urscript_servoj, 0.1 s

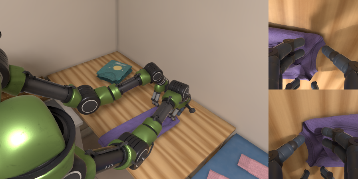R joints -13 43 64 -5 -67 -164, 760 -64 45, 0 11 -99, -100 2 0, 30, tips 0 -24 146, 12 23 147, -12 23 147. L joints -13 45 60 -4 -65 -164, 769 60 43, -1 -10 -99, 100 1 -1, 30, tips 0 24 145, 12 -23 147, -12 -23 147. Torso joints 512. Base. Camera 71 -471 819, 53 57 -63, 76 -65 5
servoj([-0.2197, 0.7460, 1.1240, -0.0828, -1.1682, -2.8567]) # right
rq_move(194) # right
set_thumb([0.000, -0.024, 0.146]) # right
set_index([0.012, 0.023, 0.147]) # right
set_middle([-0.012, 0.023, 0.147]) # right
servoj([-0.2215, 0.7834, 1.0511, -0.0785, -1.1384, -2.8632]) # left
rq_move(194) # left
set_thumb([0.000, 0.024, 0.145]) # left
set_index([0.012, -0.023, 0.147]) # left
set_middle([-0.012, -0.023, 0.147]) # left
set_torso([0.512])
set_base([0.000, 0.000, 0.0000])

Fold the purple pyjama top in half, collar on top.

servoj([-0.2208, 0.7338, 1.1121, -0.0845, -1.1440, -2.8535]) # right
servoj([-0.2237, 0.7771, 1.0311, -0.0812, -1.1117, -2.8584]) # left
set_base([0.000, 0.000, 0.0002])
